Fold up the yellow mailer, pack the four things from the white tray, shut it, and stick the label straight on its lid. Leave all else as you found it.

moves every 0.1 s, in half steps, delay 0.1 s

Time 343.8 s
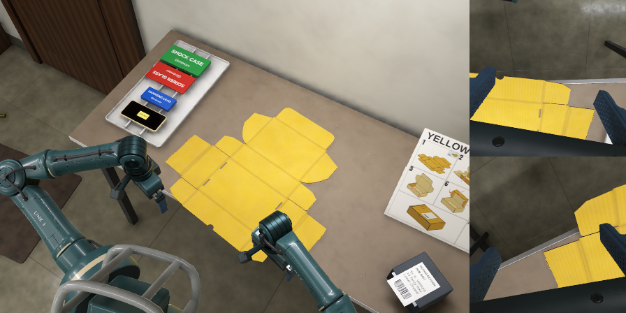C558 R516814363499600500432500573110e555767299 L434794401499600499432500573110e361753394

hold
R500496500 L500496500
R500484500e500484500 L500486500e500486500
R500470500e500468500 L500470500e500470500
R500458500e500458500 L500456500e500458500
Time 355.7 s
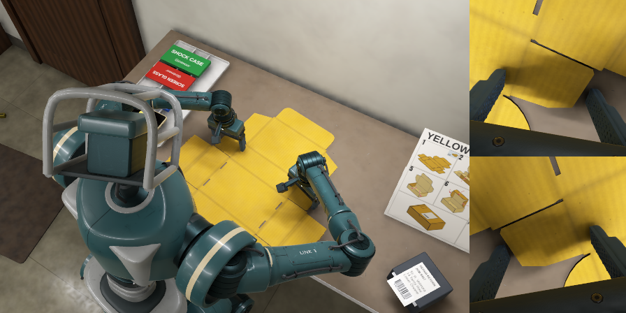C558 R542842426499600507437494577090e560768351 L485842475507600500414506551090e406779475

R498494501485498521500 L503494497477502511500
R500488502477496529500 L503488497467504517500
R498486501473496535496 L503484497462504520496
R496484501475494537500 L501484496459508519500
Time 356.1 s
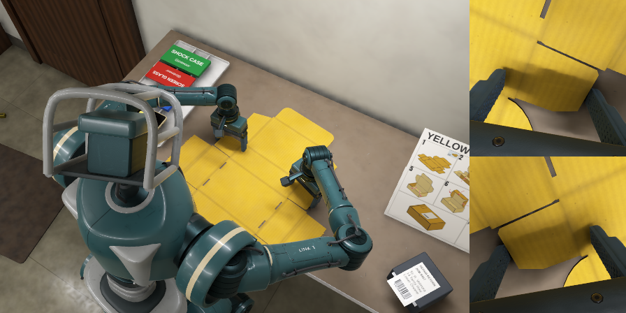C558 R541841426483598494436493577090e557769358 L486841474497598482415507552091e414778475

R494484501478490540494 L501484494458510515492
R492480500485486540500 L502480492457514508500
R490478500492484541492 L503478488459516501491
R490474500501482539500 L503472488461518491500
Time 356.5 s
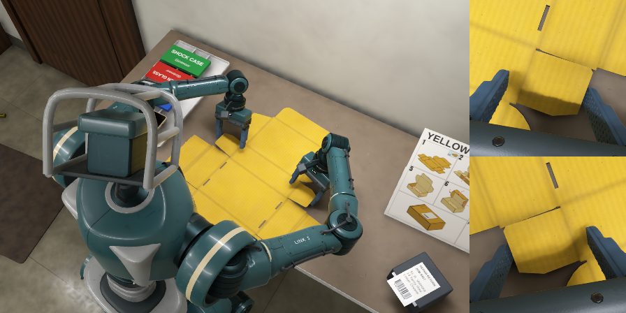C558 R541837426461590479434488574083e554770365 L485838474486589458417512555083e423777473

R485472503512480538487 L506470485463520481487
R485470503521482534500 L505470487469516474500
R484474507526488531482 L507474487474512471483e486500505
R493486504520494521500 L506486493483506477500
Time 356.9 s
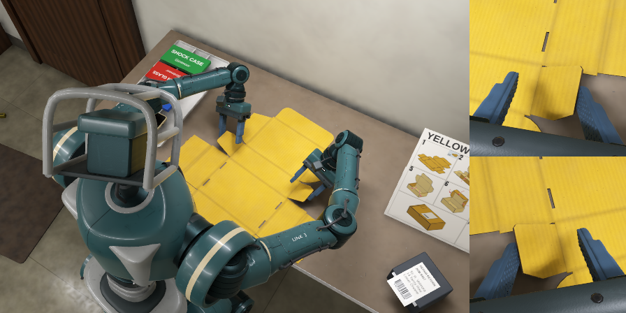C558 R539831426441578477430466563064e552771368 L486831472487578438427535559064e427776472

R494500509513498513481 L512500494489502485481
R492518517505500505500 L518518494495500495500
R491532521498500500481 L520532492501500502480
R494534515495500495500 L515534495505500505500
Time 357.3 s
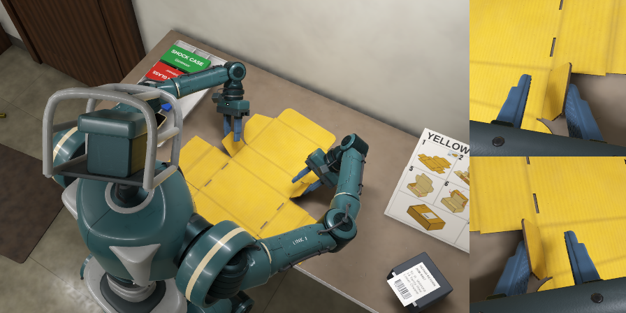C558 R538831428433573484433452557037e551773368 L488831471494573432434548557036e427777472

R501526506496500493486 L506528501505500505486
R505516497495500495500 L497518505505500505500
R507510496497500495485 L494510507503500505486
L495504505503500503500
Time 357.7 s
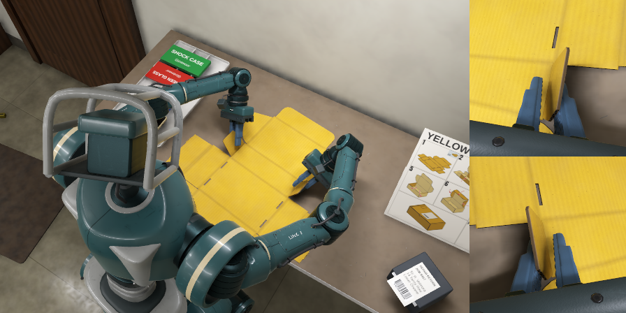C558 R537836430436574481432456558014e548774372 L489836471491574434432544559014e432777469

R502502499 L500500502502500500500
R502502499498500500500
hold
hold
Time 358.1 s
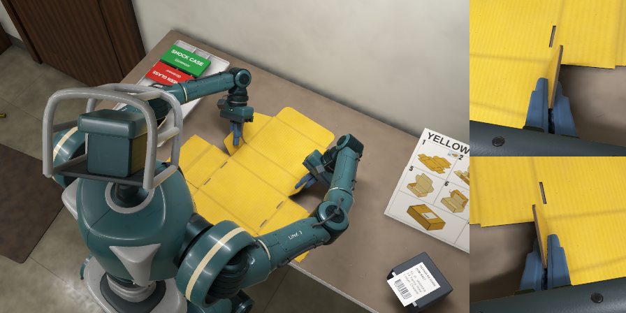C558 R538837429437575481431457559002e548774373 L489837471490575434431543559002e432777469

hold
R513498507512500491500e519488482 L509496512511500488500
R524492520527500482500 L521492525522500474500
R538488531539498474500 L534488539533500465500
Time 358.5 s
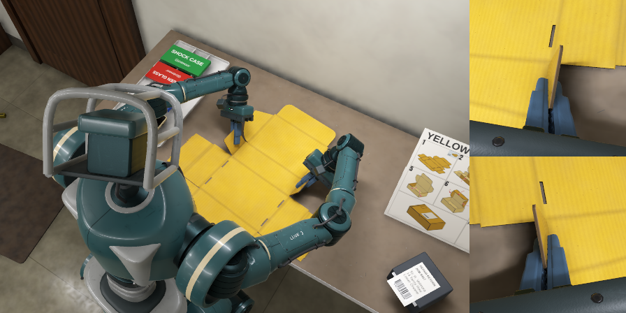C558 R539836430440578486430456556002e549773371 L490836472494578438434544561002e431777470

R548488540544498471500 L542486547536500459500
R555488546548496470500 L547486552537502455500
R555488546550494473500 L547488554536504453500
R551490539551492475500 L541490551534508452500
